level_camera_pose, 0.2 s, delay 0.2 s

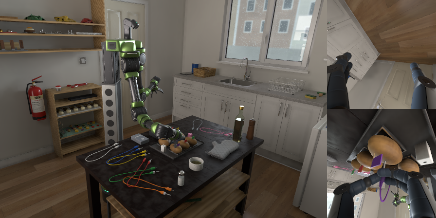R 111 699 1374, 17 70 69, -98 22 2, 0, tips 0 -9 129, 12 1 127, -12 12 131. L -61 677 2536, 30 76 58, -89 44 -11, 126, tips 0 75 145, 12 -74 147, -12 -74 147. Base. Camera 1549, 1 32 95, 100 -2 0
R528675594517570569402522502000t500500500i500500500m500500500 L485669884530576558411544489126t500500500i500500500m500500500 B500500500

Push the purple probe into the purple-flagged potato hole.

R528678594t500506497i500499499m500485489
